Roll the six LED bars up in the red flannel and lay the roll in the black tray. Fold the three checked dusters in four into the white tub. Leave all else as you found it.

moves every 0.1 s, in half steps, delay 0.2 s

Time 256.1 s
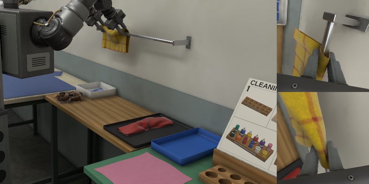C516 R482544701555571543556430544018e468469621 L449544744555571544556430544018e350490724

R488484492 L485488489
R488484492 L485488489
R492488493501502498492 L485488489
R499498497 L495496496
R500500500499500502495 L500496500500500500495
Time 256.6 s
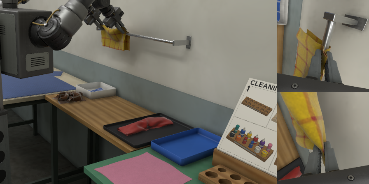C516 R480540699556570544555429544004e467468620 L446542742555571544555429544007e349489724

R497496497 L497492497
R490490491 L490486491
R489488490 L489490490
L493492496
hold
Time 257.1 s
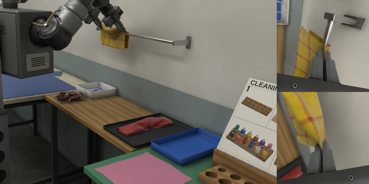C516 R479539698555571544556429544003e466466619 L445540741555571544555429544003e347488723

hold
hold
hold
hold
hold
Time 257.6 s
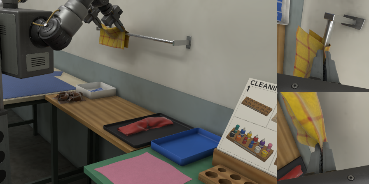C516 R479539698555571544556430544003e466466619 L445540741555571544556429544003e347487723

hold
hold
hold
hold
hold
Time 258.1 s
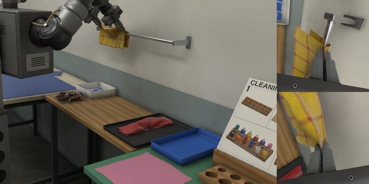C516 R479539698555571544556430544003e466466619 L445540741555571544556429544003e347487723

hold
hold
hold
hold
hold
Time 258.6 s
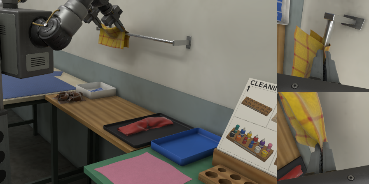C516 R479539698555571544556430544003e466466619 L445540741555571544556429544003e347487723

hold
hold
hold
hold
R495492496 L495490496499500502500
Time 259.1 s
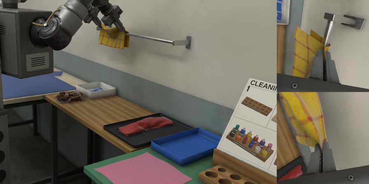C516 R479539698555571544556429544003e466466619 L445540741555571544556429544003e347487723

R490484492 L490482492
R483474486497500501500 L483470486499500502500
R476468482 L477464480497500503500e483470488
R473466479497500503500 L473464479e481468487
R472472476 L471468478497500503500
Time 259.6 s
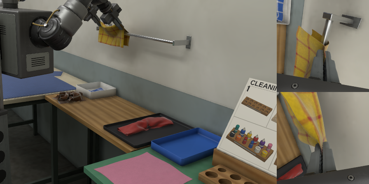C516 R476535696555572543556430545003e464463617 L442535739554572543557431545003e345484722

R470478476497500503500 L469476477497500503500
R468484475497500503500e478480478 L468480475497500503500
R464490474496500505500e470474476 L464488474496500505500e475474488
R459496470496500507500e464470474 L459496470496500507500e472466482
R451500463493500508500e469474477 L450500465495500509500e469468486
